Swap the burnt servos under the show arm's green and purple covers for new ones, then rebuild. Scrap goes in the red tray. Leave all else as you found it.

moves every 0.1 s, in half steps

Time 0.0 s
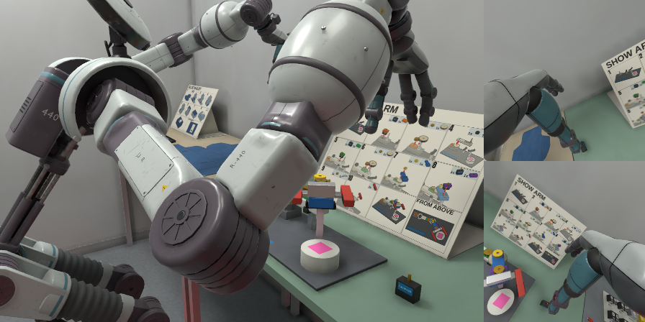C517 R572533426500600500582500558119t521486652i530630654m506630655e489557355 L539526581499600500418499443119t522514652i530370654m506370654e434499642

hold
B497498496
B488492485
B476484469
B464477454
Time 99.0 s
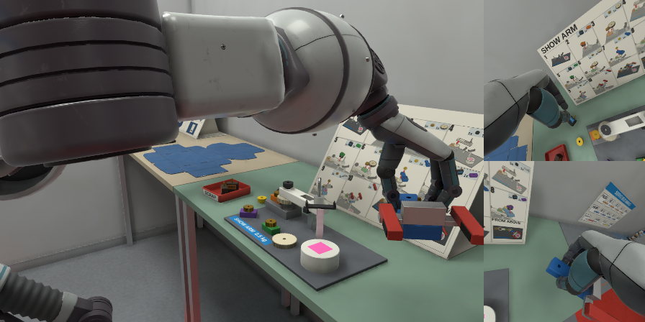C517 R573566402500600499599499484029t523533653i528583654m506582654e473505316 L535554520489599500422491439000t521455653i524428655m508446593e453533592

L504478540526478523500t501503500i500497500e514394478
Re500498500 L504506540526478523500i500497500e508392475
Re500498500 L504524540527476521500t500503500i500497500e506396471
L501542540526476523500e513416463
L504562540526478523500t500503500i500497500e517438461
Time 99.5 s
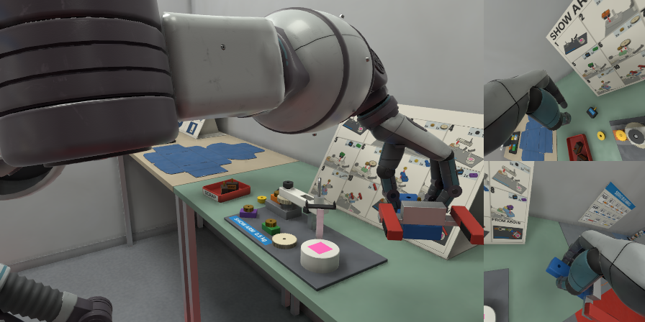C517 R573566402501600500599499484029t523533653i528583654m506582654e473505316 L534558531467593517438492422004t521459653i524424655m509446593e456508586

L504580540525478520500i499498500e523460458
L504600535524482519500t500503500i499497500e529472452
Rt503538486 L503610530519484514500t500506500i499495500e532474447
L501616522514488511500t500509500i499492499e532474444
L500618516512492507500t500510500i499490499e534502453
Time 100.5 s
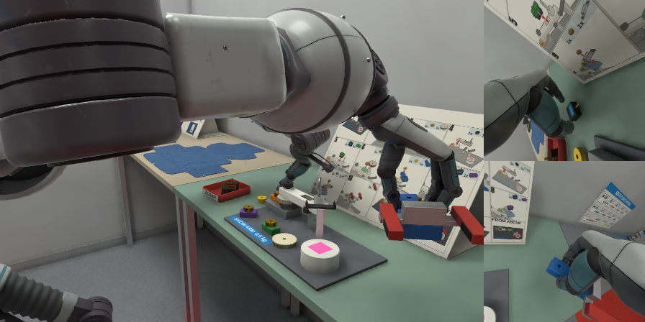C517 R573566402500600499599500484029t522533653i528583654m506582654e473505316 L534608541447580528453500412033t521479653i522405654m509446593e470510567

hold
hold
hold
Rt502538486i501475492m500486495
L499502502
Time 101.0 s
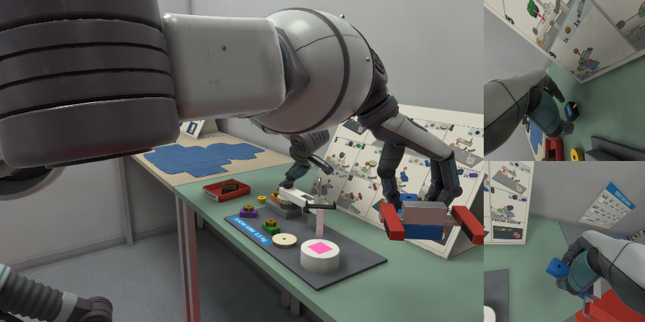C517 R573566402500600500599499484029t522533653i529583654m506583655e473505316 L534609541448581528453500412033t521479653i522405654m509446593e470512568

L499510506
L499520509498500499500t500497500i500501500
L500528507t500494500i500504500
L501526503
L500516500t500496500i500504500
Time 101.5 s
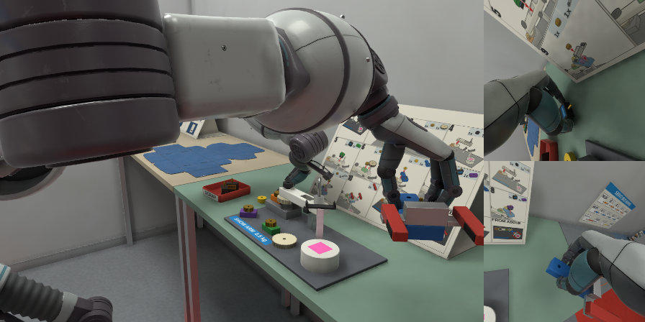C517 R573566402500600500599500484029t522533653i530583654m505583655e473505316 L534614543448581527453500412026t521474653i522408654m509446593e470515569

Lt500497500i500504500
L498502499t500497500
Lt500497500i500504500
Lt500496500
Li500504500
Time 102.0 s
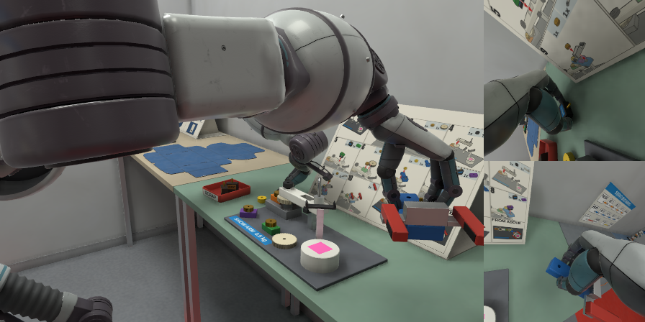C517 R573566402500600500599499484029t522533653i530583654m505583655e473505316 L534614543448581527453500412021t521470653i522411655m509446593e470515568

Lt500496500i500504500
Lt500499500i500502500
Lt501495499i501506499m500500497
Lt501492498i501510498m500501496
Lt501491498i501511498m500501496
L500498500t501490498i502511498m500500496
L500492500t501491498m500500496
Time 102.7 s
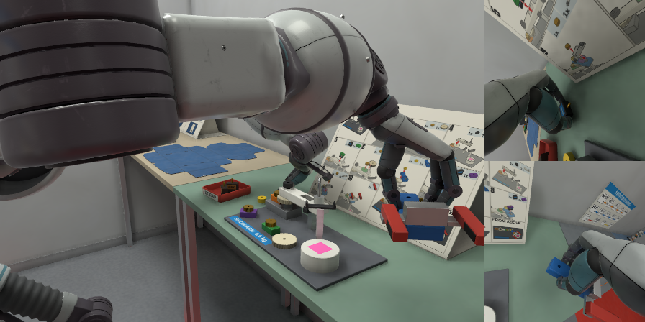C517 R573566402500600500599499484029t522533653i530583654m505583655e473505316 L534614543448581528453500412018t521468653i522412655m509446588e470515568

L498480503496502495500t500492499i501509499m500500496
L496470507489504487500t500496499i500506499m500500496e470470538
L490466517477508472500t500497499i500504499m500500496e439466577
L486468527462512458500t501495499i501505499m500499497e403470617
L482476533454514449500t501492499i501507499m500499498e376476635
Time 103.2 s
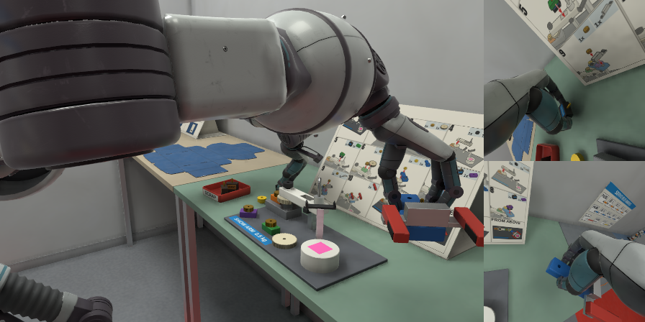C517 R573566402500600500599500484029t522533653i530583654m505583655e473505316 L533609545465592518448496415020t521469653i522413655m509446582e459509582

L482480533451516446500t501491499i501508499m500499498e362496634
L481488531451516446500t501490498i501510498m500499498e350522631
L483490532451516446500e341546623
L482496533450514444500e337566609
L483498536448514443500e331578593
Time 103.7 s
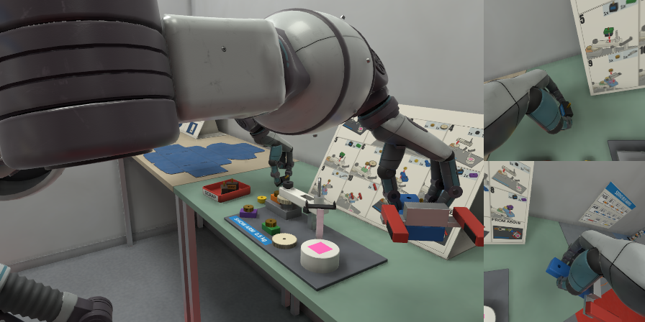C517 R573566402500600500599500484029t522533653i530583654m505583655e473505316 L531606551510597480433491426019t521468653i522413655m509444579e423515613

L483502536448516443500e335586575
L484508535452516445500e352584555
L486512531452514448500
L489518526460512454500
L489528522468510464500
